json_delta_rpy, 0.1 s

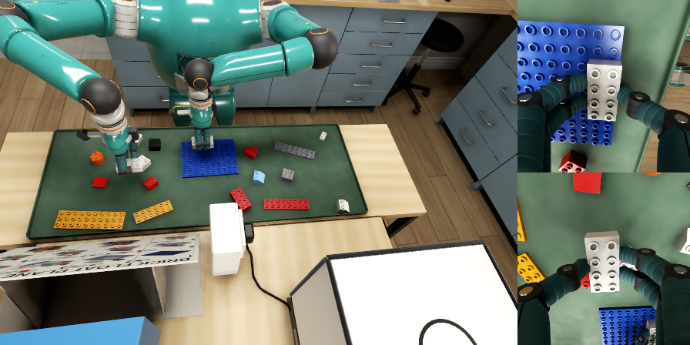R 532 -211 71, 0 0 -100, -100 -1 0, 25, tips 0 -21 144, 12 21 146, -12 21 146. L 434 -19 31, 5 -1 -100, -100 -1 -5, 25, tips 0 21 144, 12 -21 145, -12 -21 145. Base. Camera 1027 -29 778, -52 18 -83, 15 98 12

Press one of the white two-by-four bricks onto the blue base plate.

{"right": {"grip": 0.08}, "left": {"position": {"x": 0.2, "y": -0.1, "z": -1.5}, "grip": 0.08}}
